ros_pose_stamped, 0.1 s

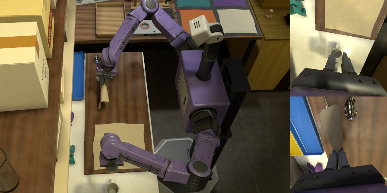R 512 -166 89, 21 0 -98, -98 2 -21, 10. L 490 358 153, 0 0 -100, -100 4 0, 22. Base. Camera 494 979 1540, -11 -58 -81, -99 10 6
right_pose: {position: {x: 0.5125, y: -0.1664, z: 0.0894}, orientation: {x: -0.697, y: 0.709, z: -0.073, w: 0.073}}
right_gripper: {position: 0.0097}
left_pose: {position: {x: 0.4895, y: 0.3577, z: 0.1526}, orientation: {x: -0.694, y: 0.720, z: 0.000, w: 0.002}}
left_gripper: {position: 0.0224}
base: {forward: 0.0000, left: 0.0000, turn_left: 0.000}

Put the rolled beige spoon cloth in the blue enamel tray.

right_pose: {position: {x: 0.5374, y: -0.2087, z: 0.0990}, orientation: {x: -0.693, y: 0.705, z: -0.109, w: 0.105}}
right_gripper: {position: 0.0075}
base: {forward: 0.0002, left: 0.0000, turn_left: -0.001}
